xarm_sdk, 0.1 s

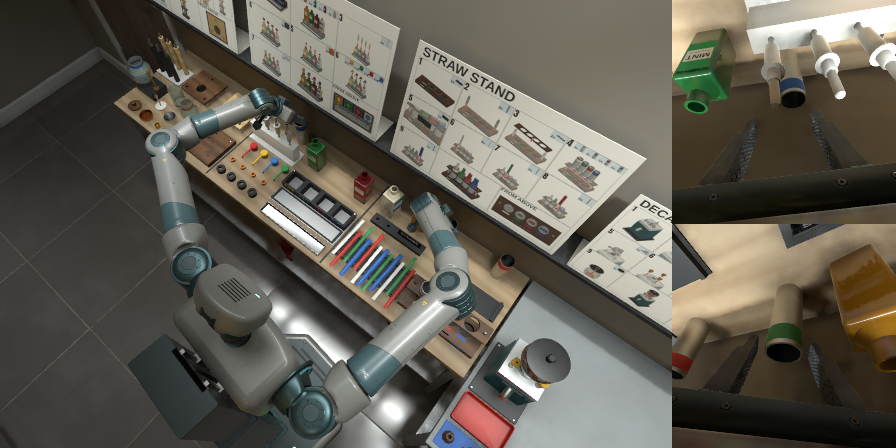R 832 -90 118, 50 -22 -84, 39 92 0, 70. L 724 604 192, 58 7 -81, -12 99 0, 74. Base. Camera 72 -335 1488, 30 34 -89, 73 -69 -2
right.set_servo_cartesian([832.0, -89.6, 117.9, 179.9, 33.3, 156.8])
right.set_gripper_position(466)
left.set_servo_cartesian([723.9, 603.9, 192.4, 180.0, 36.0, -173.3])
left.set_gripper_position(491)
base.move(0.0, 0.0, 0.0)

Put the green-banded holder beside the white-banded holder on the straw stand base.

right.set_servo_cartesian([832.2, -89.7, 117.4, 179.9, 33.3, 156.7])
right.set_gripper_position(200)
left.set_servo_cartesian([724.0, 603.7, 192.4, 180.0, 35.9, -173.3])
base.move(0.0, -0.1, 0.0)
